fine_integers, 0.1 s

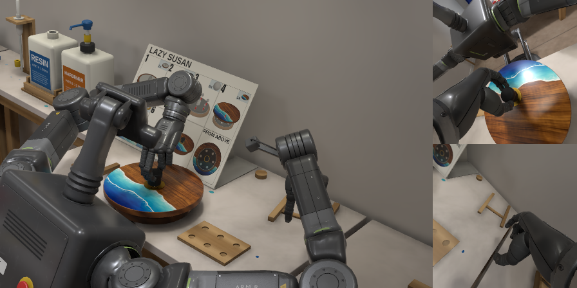R 572 -207 128, 0 1 -100, 95 32 0, 47, tips 15 4 123, 15 89 124, 6 43 74, -10 40 66, -22 39 60. L 463 151 92, 0 -1 -100, 94 33 -1, 32, tips 17 -24 124, 24 -71 125, 6 -70 125, -10 -43 56, -22 -42 51. Camera -443 -940 890, 64 63 -45, 72 -69 7
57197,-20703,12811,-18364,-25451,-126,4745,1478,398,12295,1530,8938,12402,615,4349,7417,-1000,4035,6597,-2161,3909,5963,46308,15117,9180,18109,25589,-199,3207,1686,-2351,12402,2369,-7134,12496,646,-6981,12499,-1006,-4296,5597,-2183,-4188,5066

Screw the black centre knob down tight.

57205,-20732,12814,-18364,-25440,-140,4727,1426,386,12328,1524,8958,12400,615,4322,7427,-1017,4050,6613,-2137,3911,5968,46235,15145,9166,18061,25647,-21,1734,1534,-3301,12202,2317,-6836,12445,646,-6627,12416,-1017,-4321,5583,-2129,-4148,5147
